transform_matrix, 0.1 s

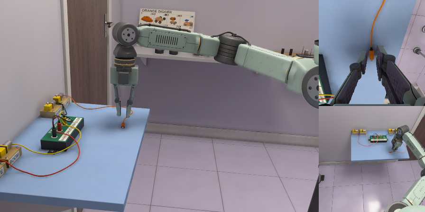R 788 -142 53, -1 6 -100, -99 -11 0, 18. Camera 620 812 459, 5 -93 -37, -100 -8 6
matrix: 0.109 -0.994 -0.009 0.788 -0.992 -0.109 0.063 -0.142 -0.063 0.002 -0.998 0.053; gripper: 0.018

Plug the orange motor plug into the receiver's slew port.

matrix: 0.116 -0.993 -0.008 0.789 -0.991 -0.116 0.060 -0.142 -0.061 0.001 -0.998 0.027
